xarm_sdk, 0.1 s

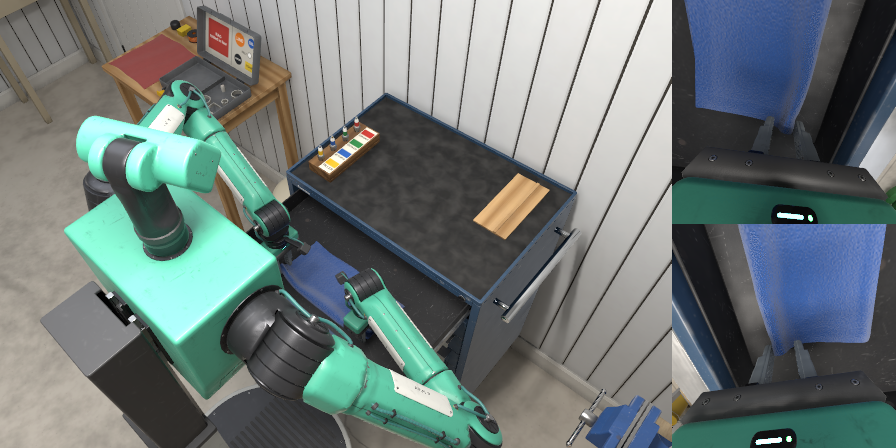R 352 -149 887, -1 0 -100, 100 1 -1, 30. L 352 157 888, 0 0 -100, -100 0 0, 30. Base. Camera -121 -605 2175, 41 46 -79, 68 -73 -7
right.set_servo_cartesian([351.7, -149.2, 887.3, -179.6, 0.1, 90.5])
right.set_gripper_position(231)
left.set_servo_cartesian([351.9, 156.9, 888.1, 179.7, 0.1, -89.8])
left.set_gripper_position(230)
base.move(0.0, 0.0, 0.0)

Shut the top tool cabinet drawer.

right.set_servo_cartesian([347.9, -146.9, 915.1, -178.3, 0.1, 90.5])
left.set_servo_cartesian([353.0, 158.7, 917.0, 179.7, 0.1, -89.7])
base.move(-0.2, 0.1, 0.0)
